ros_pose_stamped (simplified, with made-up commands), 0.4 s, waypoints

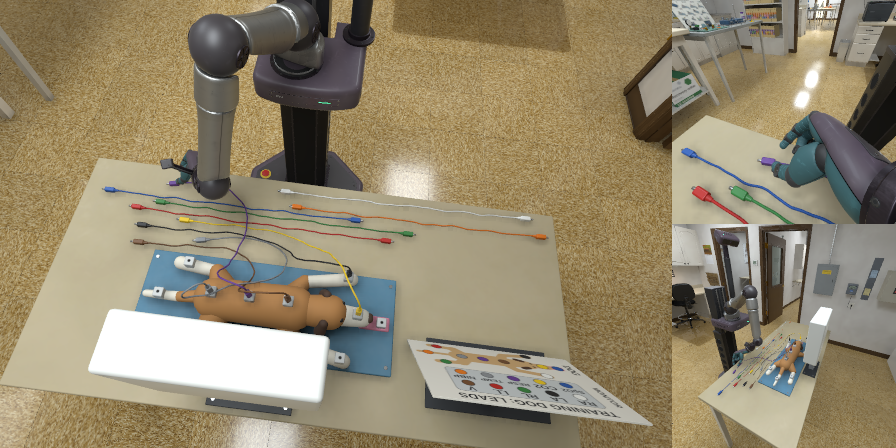R 332 -289 61, 5 -61 -79, -100 -9 1, 12, tips 15 28 125, 15 66 126, 7 43 74, -10 40 66, -22 39 59. Base. Camera 920 159 1079, -44 0 -90, -12 99 5
pose: {position: {x: 0.3319, y: -0.2893, z: 0.0614}, orientation: {x: 0.699, y: -0.637, z: 0.238, w: 0.222}}
gripper: {position: 0.0119}
thumb: {thumb_x: 0.0146, thumb_y: 0.0278, thumb_z: 0.1245}
index: {index_x: 0.0150, index_y: 0.0660, index_z: 0.1259}
middle: {middle_x: 0.0066, middle_y: 0.0433, middle_z: 0.0738}
ring: {ring_x: -0.0095, ring_y: 0.0404, ring_z: 0.0660}
little: {little_x: -0.0216, little_y: 0.0392, little_z: 0.0592}
base: {forward: 0.0000, left: 0.0000, turn_left: 0.000}

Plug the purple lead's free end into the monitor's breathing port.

pose: {position: {x: 0.3311, y: -0.2926, z: 0.0451}, orientation: {x: 0.697, y: -0.640, z: 0.238, w: 0.219}}
thumb: {thumb_x: 0.0147, thumb_y: 0.0279, thumb_z: 0.1245}
index: {index_x: 0.0148, index_y: 0.0663, index_z: 0.1258}
middle: {middle_x: 0.0065, middle_y: 0.0434, middle_z: 0.0740}
ring: {ring_x: -0.0095, ring_y: 0.0405, ring_z: 0.0661}
little: {little_x: -0.0215, little_y: 0.0391, little_z: 0.0592}
base: {forward: 0.0000, left: 0.0001, turn_left: 0.000}
